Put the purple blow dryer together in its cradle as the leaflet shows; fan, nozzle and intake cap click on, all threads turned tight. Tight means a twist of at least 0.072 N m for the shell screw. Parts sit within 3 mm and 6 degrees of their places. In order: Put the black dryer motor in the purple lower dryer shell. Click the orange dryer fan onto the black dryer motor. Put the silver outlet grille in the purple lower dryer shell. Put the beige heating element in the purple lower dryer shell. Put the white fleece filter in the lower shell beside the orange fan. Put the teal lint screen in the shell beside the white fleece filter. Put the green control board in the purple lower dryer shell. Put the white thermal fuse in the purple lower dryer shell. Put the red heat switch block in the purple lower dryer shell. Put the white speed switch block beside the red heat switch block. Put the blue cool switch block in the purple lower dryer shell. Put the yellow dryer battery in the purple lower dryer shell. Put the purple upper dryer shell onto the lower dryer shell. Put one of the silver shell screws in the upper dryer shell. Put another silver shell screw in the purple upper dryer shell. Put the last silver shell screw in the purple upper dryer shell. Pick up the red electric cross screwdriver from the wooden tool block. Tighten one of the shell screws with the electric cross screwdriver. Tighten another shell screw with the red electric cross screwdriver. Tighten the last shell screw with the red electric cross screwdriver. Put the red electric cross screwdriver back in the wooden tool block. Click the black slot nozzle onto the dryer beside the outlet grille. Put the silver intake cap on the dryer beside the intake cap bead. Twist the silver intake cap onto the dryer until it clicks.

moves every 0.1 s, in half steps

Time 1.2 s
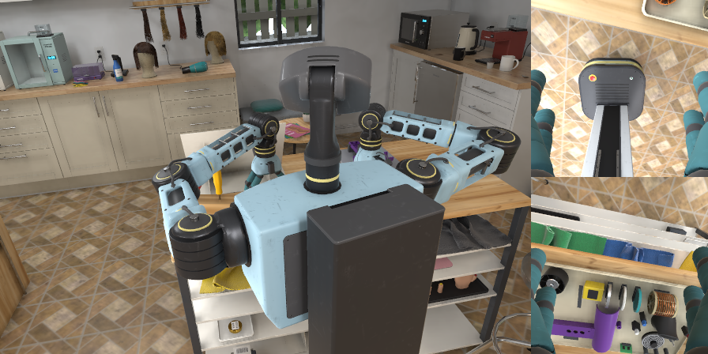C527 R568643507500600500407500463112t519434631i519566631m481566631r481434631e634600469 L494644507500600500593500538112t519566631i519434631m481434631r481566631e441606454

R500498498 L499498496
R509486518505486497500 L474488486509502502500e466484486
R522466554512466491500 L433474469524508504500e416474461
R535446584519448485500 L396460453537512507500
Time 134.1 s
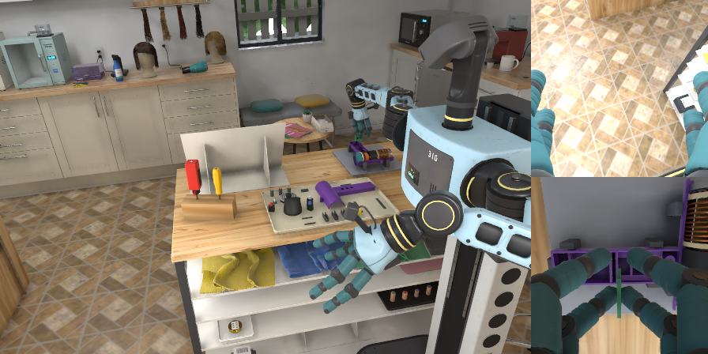C527 R602665669520598502517499402011t519486631i519514631m481507630r481492630e615607595 L520616387421561512515500599112t519566631i519434631m481434631r481566631e631598346

R514546514
R504546506
R502534501
R500518500
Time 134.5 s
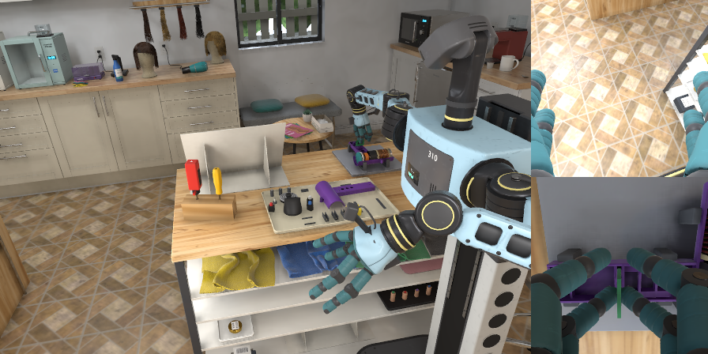C527 R603672671520598503518500402011t519486631i519514631m481507630r481492630e612609596 L520616387421561512515500599112t519566631i519434631m481434631r481566631e631598346

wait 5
R499498497
hold
hold
hold
R501502498499500502500
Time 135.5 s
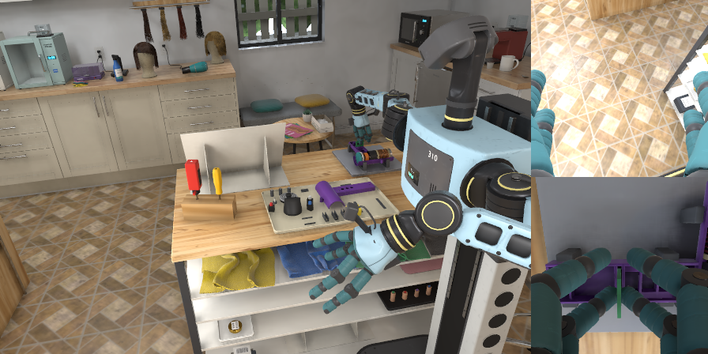C527 R603673671520598504518500402011t519486631i519514631m481507630r481492630e612609595 L520616387421561512515500599112t519566631i519434631m481434631r481566631e631598346

R501504498501500503500
R501504498
R501504498501500503500
R501504498
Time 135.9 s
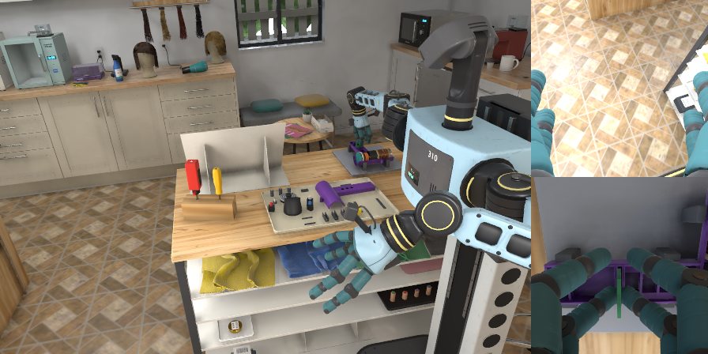C527 R603673671519598504518501402011t519486631i519514631m481507630r481492630e613610595 L520616387421561512515500599112t519566631i519434631m481434631r481566631e631598346

R501504498
hold
R501502498
R501500498
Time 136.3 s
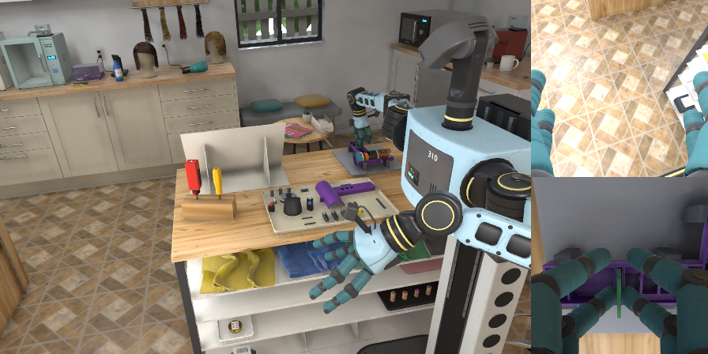C527 R603674671519598504518501402011t519486631i519514631m481507630r481492630e613610595 L520616387421561512515500599112t519566631i519434631m481434631r481566631e631598346

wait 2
R501500498
R501504498
R501510498
R501512498
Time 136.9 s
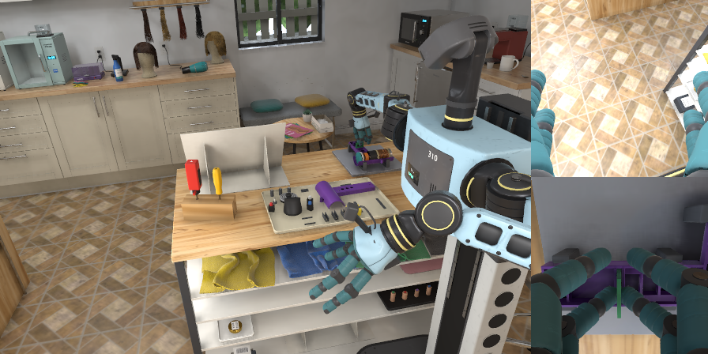C527 R603675670519598504518501402011t519486631i519514631m481507630r481492630e613611595 L520616387421561512515500599112t519566631i519434631m481434631r481566631e631598346

R501512498
R501512498
R501510498
hold
